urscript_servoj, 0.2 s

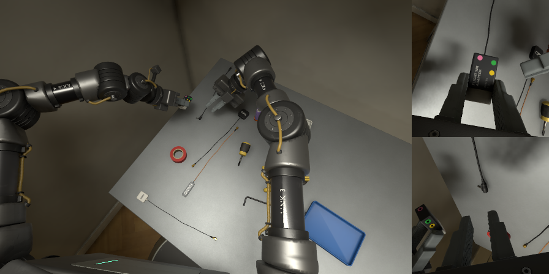R joints 93 5 -117 35 -57 67 151, 655 -65 83, -25 66 -71, -32 -75 -58, 20. L joints 101 22 -109 89 -39 3 146, 649 43 104, 32 -51 -80, -34 -85 41, 29. Torso joints 661. Base. Camera 206 -153 793, 41 12 -90, 12 -99 -7
servoj([1.6292, 0.0938, -2.0443, 0.6099, -0.9872, 1.1674, 2.6288]) # right
rq_move(210) # right
servoj([1.7623, 0.3868, -1.9038, 1.5580, -0.6769, 0.0505, 2.5451]) # left
rq_move(187) # left
set_torso([0.661])
set_base([0.000, 0.000, 0.0000])

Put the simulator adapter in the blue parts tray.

servoj([1.7115, 0.1517, -2.1053, 0.6983, -1.0038, 1.2362, 2.6184]) # right
servoj([1.8352, 0.3058, -1.9440, 1.5733, -0.7794, -0.0237, 2.5736]) # left
rq_move(255) # left
set_base([0.000, 0.000, -0.0001])
